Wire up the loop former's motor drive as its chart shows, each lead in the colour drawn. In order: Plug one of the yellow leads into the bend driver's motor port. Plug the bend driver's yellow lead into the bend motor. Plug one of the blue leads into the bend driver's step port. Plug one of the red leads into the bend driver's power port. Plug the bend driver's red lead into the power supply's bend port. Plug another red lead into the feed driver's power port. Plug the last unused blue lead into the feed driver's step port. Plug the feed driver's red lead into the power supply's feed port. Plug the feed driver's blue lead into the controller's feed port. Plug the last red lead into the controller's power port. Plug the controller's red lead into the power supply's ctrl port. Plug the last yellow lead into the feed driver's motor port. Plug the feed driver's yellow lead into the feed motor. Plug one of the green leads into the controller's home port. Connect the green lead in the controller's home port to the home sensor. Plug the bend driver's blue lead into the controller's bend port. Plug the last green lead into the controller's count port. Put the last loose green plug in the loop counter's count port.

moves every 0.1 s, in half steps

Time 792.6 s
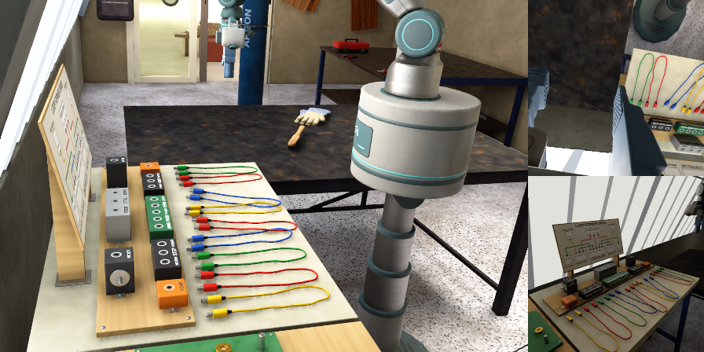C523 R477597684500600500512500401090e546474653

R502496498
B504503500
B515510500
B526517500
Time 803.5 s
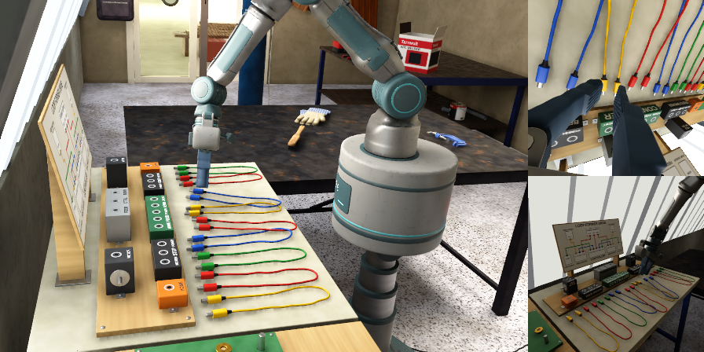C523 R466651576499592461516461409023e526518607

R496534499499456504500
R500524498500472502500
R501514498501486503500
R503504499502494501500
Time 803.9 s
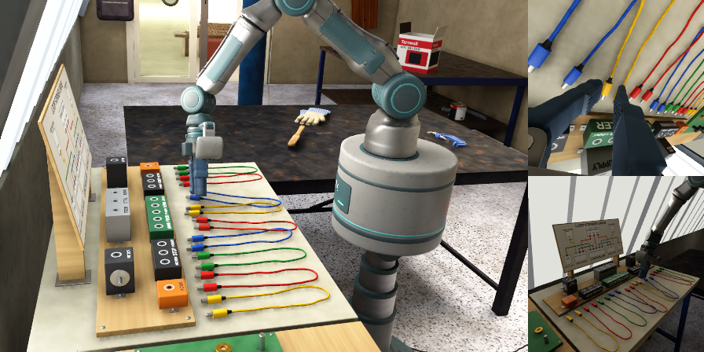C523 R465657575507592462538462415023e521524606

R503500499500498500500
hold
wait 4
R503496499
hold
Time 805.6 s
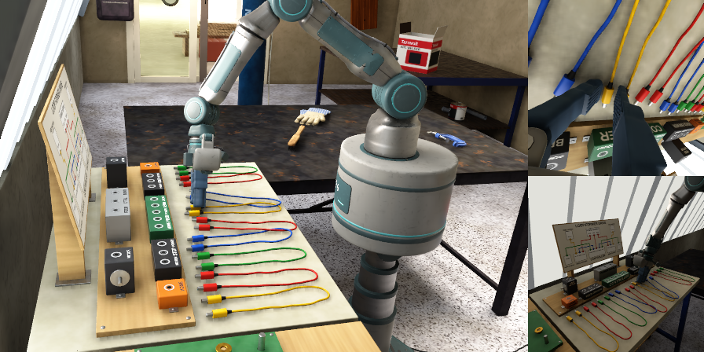C523 R465664573502592461527462411023e519527604

R502510501500500500494
R501508502
R499508502
R499508502
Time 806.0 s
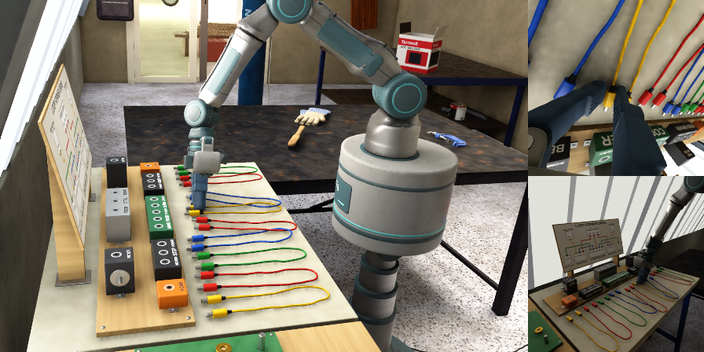C523 R465666574502592462527463411016e518529604

hold
hold
R500502500498500501484
hold
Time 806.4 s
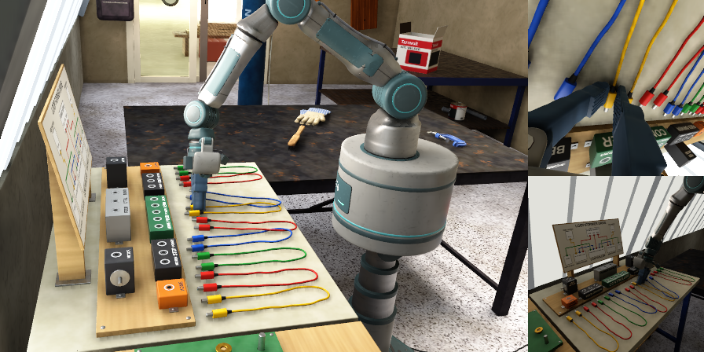C523 R465666574502592462527463411012e518529604

hold
hold
R502500499
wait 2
R502496507
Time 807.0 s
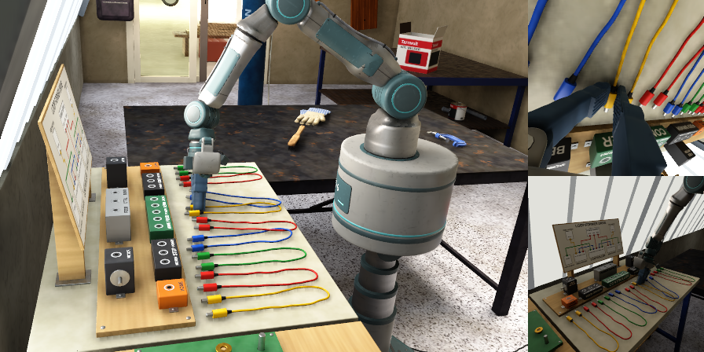C523 R465666574502592461527462411011e518529604

R502490517
R499476535
R497462551500502500500
R495458557497508495500
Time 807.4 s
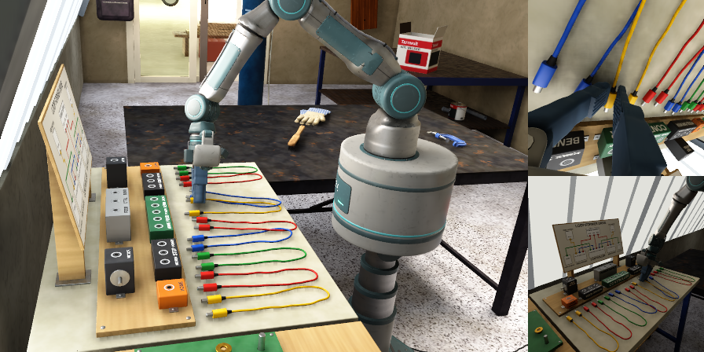C523 R464662580501592461526462411011e520526609

R494458556494516492500
R493466548489530485500
R490472539483542480500
R488478533481550477500
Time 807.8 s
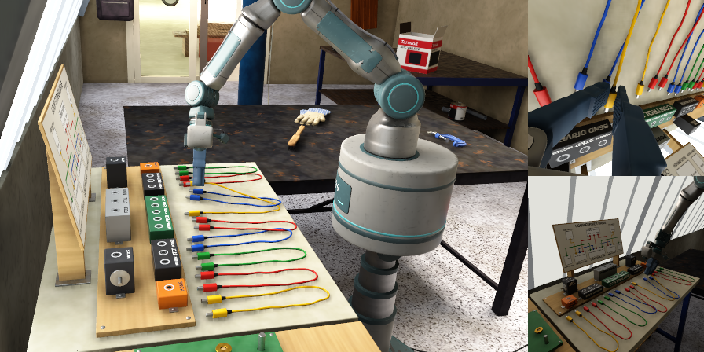C523 R462655591501588453502453412011e521524618

R483480529477554475500
R478480532474556474500
R475480533473554474500
R470480535472554475500
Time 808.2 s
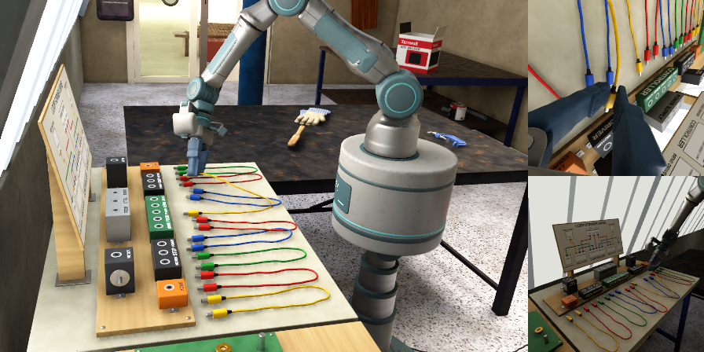C523 R457651598495578438458442430011e520527628

R467478536470554473500
R465480538467552474500
R460480537465550475500
R459480536462548473500
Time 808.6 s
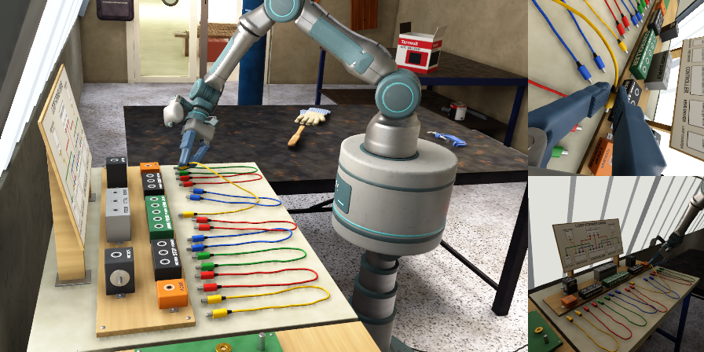C523 R450647606485566426428441463011e518533638

R458480535460546474500
R458482532460544473500
R459482526456540472500
R460482519452536472500
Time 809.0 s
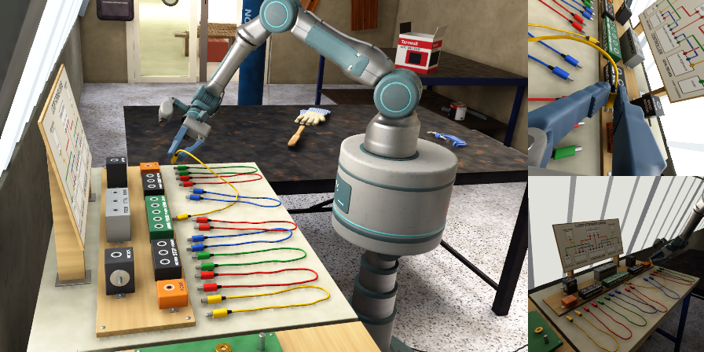C523 R440643614468544416410458512011e516541647

R462486513452534472500
R466490501453530473500
R470492489456524475500
R473496475464516481500
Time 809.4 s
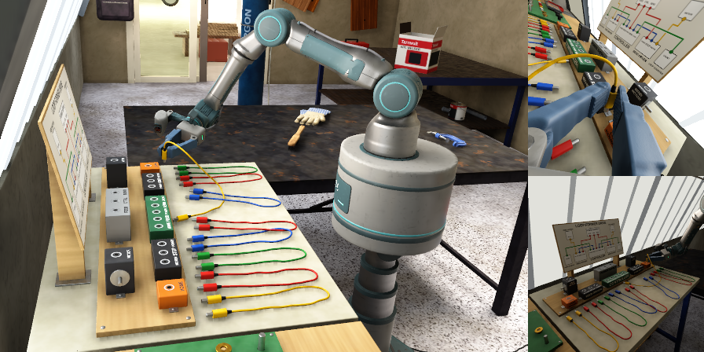C523 R432641615456521412410487542011e513552650

R475500462473510486500
R476502454485506491500
R479504456
R487504466497500499500
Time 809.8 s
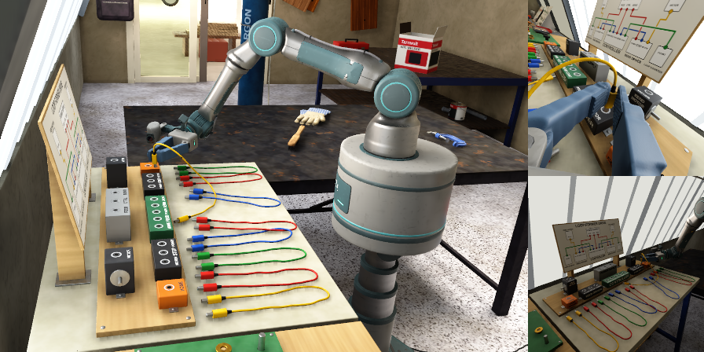C523 R426642607454513412412499547011e509557645

R494500481
hold
R501496497
hold
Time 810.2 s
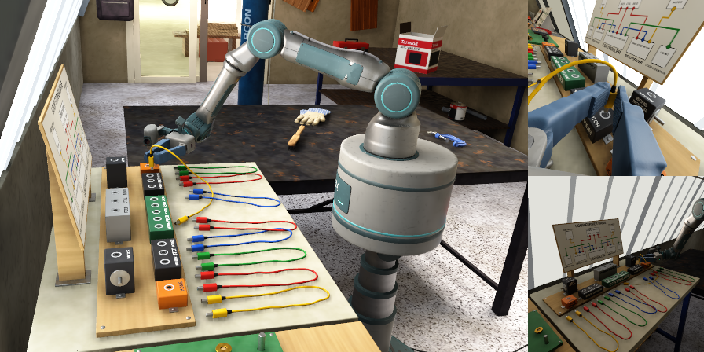C523 R425643604454512412412500547011e508558644

hold
R503498498
hold
hold
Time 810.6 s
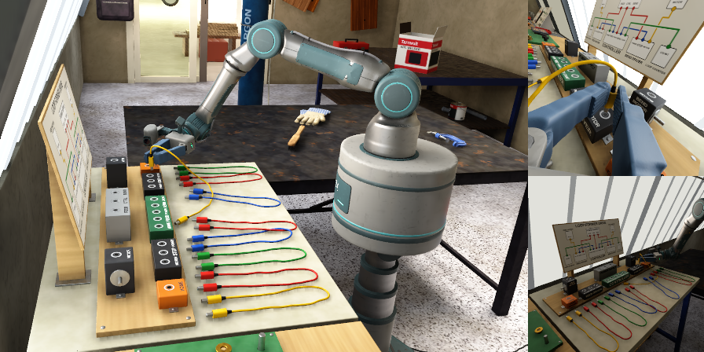C523 R425643604454512412412500547011e508558644

R505496497
hold
R502498496
hold
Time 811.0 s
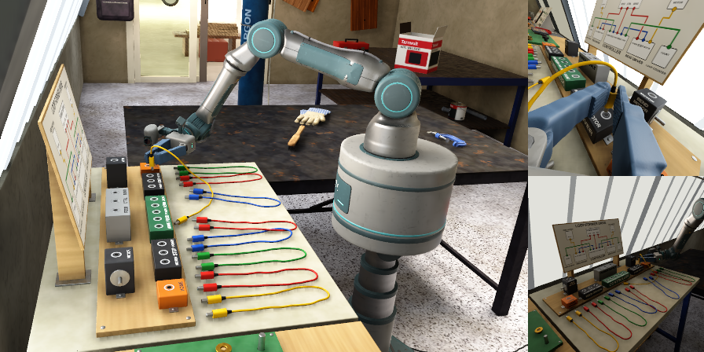C523 R425643604454512412412500547011e508558644

hold
R499506498501500502500
R498514497503500501500
R497516495503502501500
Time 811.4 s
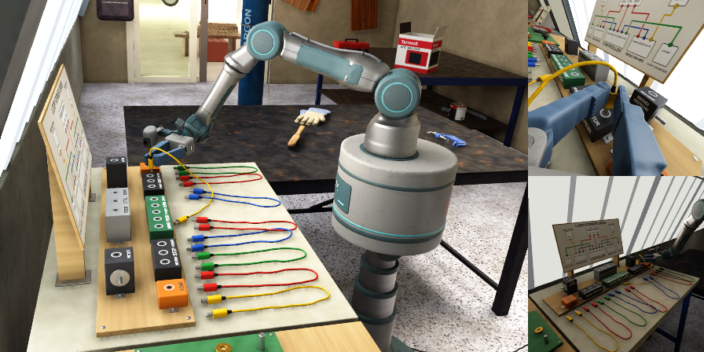C523 R424645604454512412411499546011e508560644

R499510494
R499504494
R499502494
R501504497
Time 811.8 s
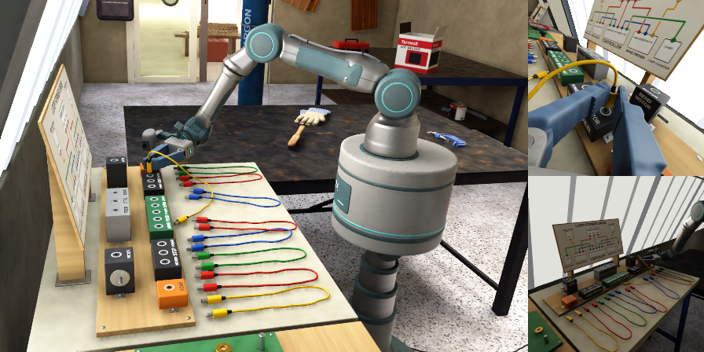C523 R423647603453513413412499547011e507561643

R502508499
hold
hold
hold
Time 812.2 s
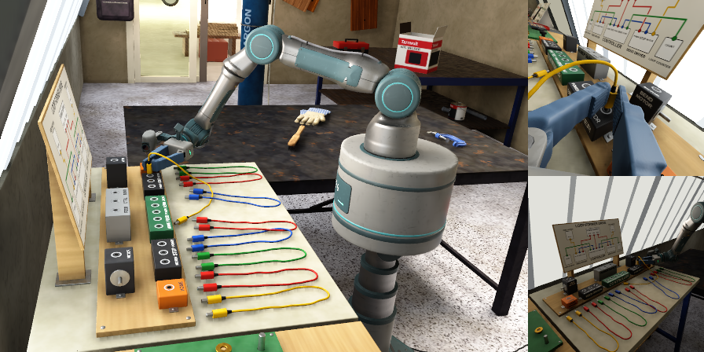C523 R423648603453513413412499547011e507562643

R502508499
R502514499
R502516499
R502518499
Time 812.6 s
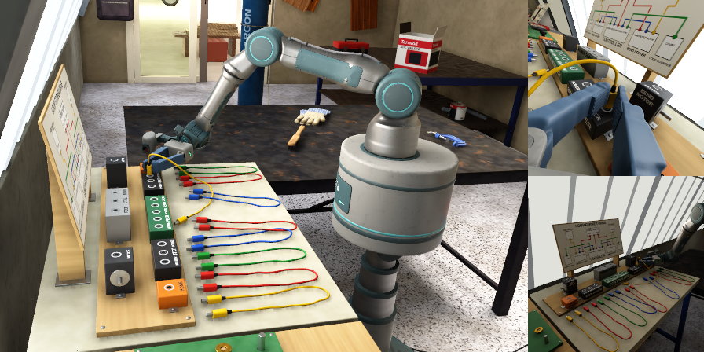C523 R423649603453512412412499547011e507564643

R502520499
R502520499
hold
R503512496
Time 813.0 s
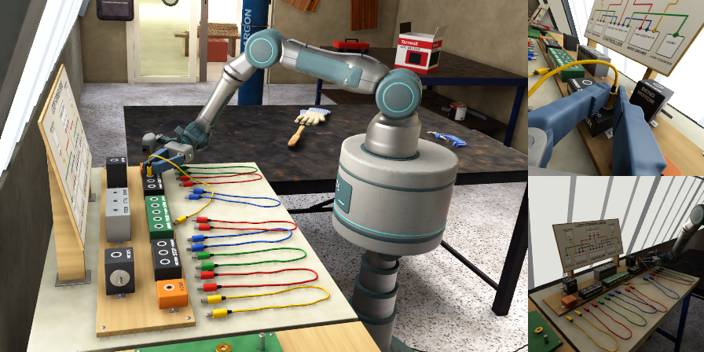C523 R423650603453511412412499547011e506566643

R503506496
R503500496
R503496496
R503494496
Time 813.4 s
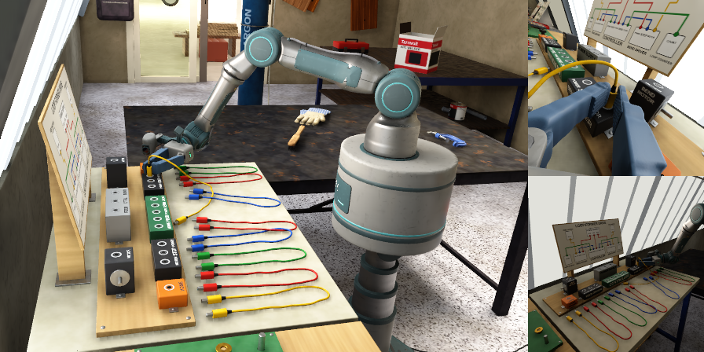C523 R423650603453513413412499547011e507564643

hold
hold
R503502496
R503508496
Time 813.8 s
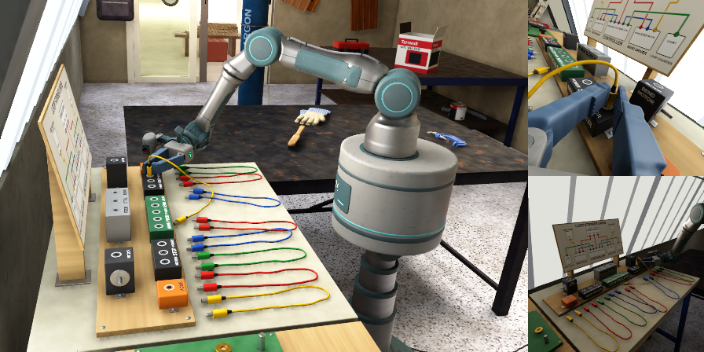C523 R423650603453513413412498547011e507564643

R503510497
R501510497502500499510
R501506497501500497506
R501502497501500497509
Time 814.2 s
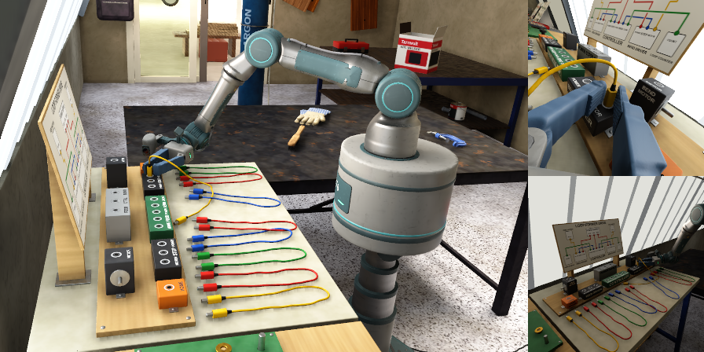C523 R423651603453513413412500547021e506565643

hold
hold
hold
hold
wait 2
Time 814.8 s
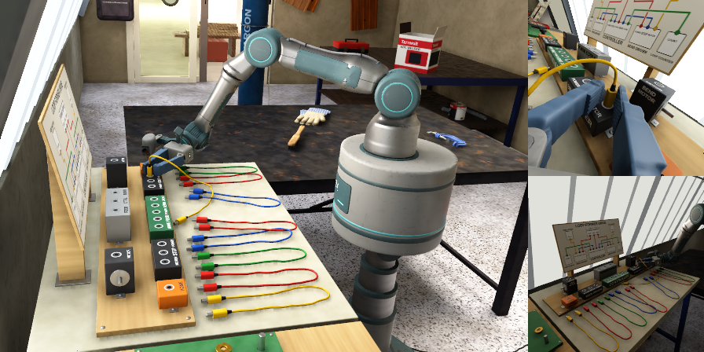C523 R423650603453513413412499547020e506565643

R504496498
hold
hold
hold
R503496505
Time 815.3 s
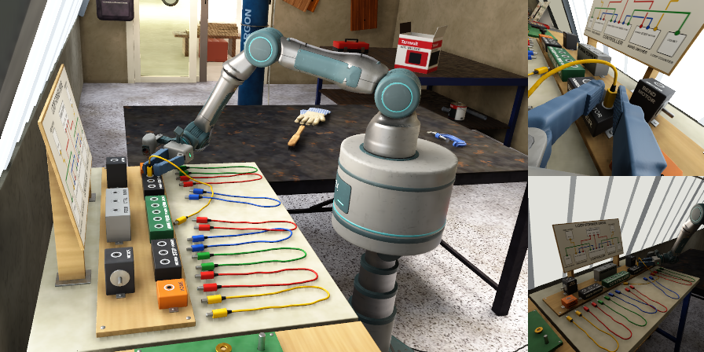C523 R423650603453513413412499547020e507564643

R505492513
R514486522
R523480526502504499500
R531476520503508496500
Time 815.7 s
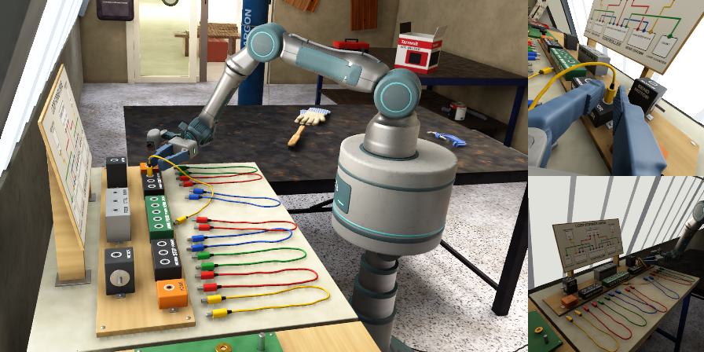C523 R427647608451514414413500549020e508561646

R538474506502510492504
R544472484504510491500
R550470457507510489500
R557468433509506489500
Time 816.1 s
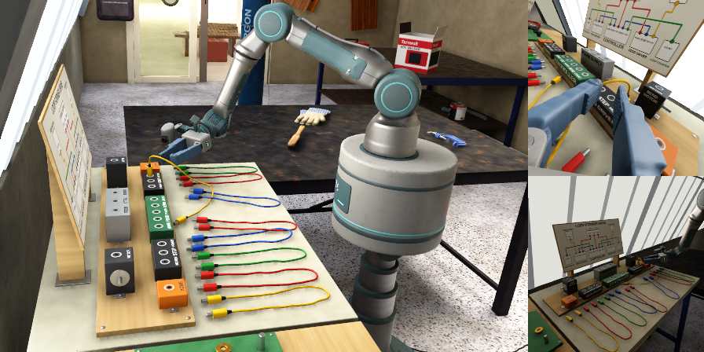C523 R436642603445521419418504556024e513546643

R563468416508502489500
R565472408510498490500
R566476403511494494500
R564482401513492495500
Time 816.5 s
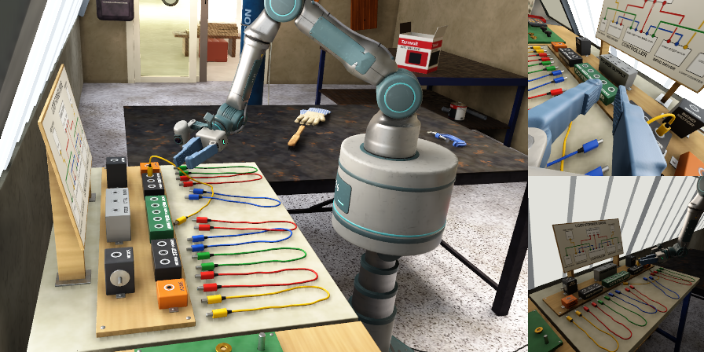C523 R450636583448530420417505556024e518530630

R561490403514492494500
R554502414517494495500
R545510429516496497500
R531510452512496499500
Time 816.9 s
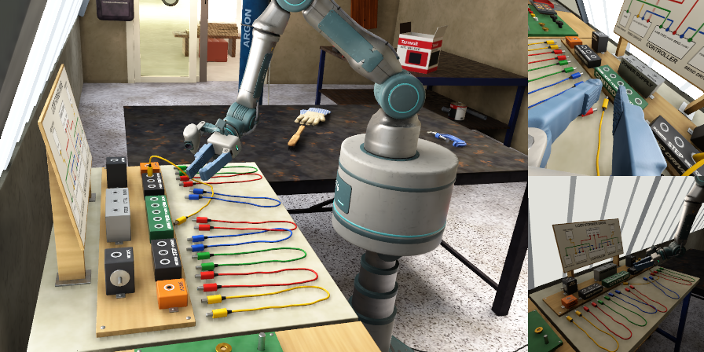C523 R460638565451541423416501554024e522522616

R518508473507498500500
R508504490
R503498498
hold
hold
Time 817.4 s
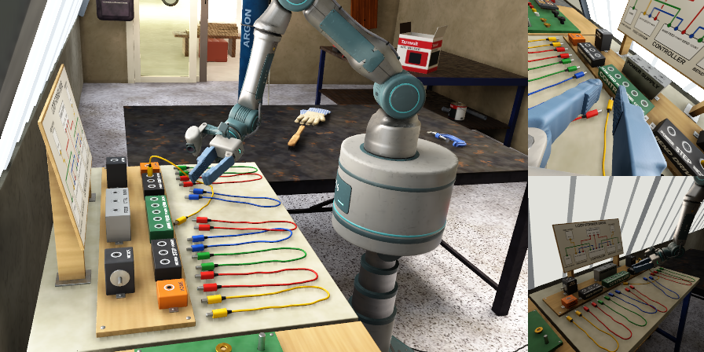C523 R462639563452542423415500553024e523521613

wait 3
R501498502
hold
R500498500
hold
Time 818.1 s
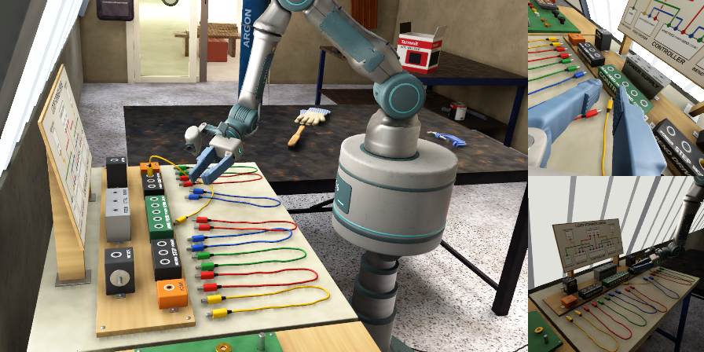C523 R461639563452542423415500553024e523521613

hold
R500502500
R496510500
R486528500500502500500
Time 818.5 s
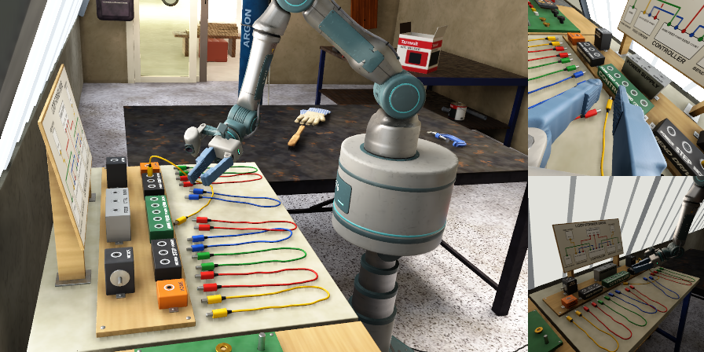C523 R461640563452542423415500553024e522523613

R479544497500504500500
R480554491500504500500
R483556489500504500500
R490542492
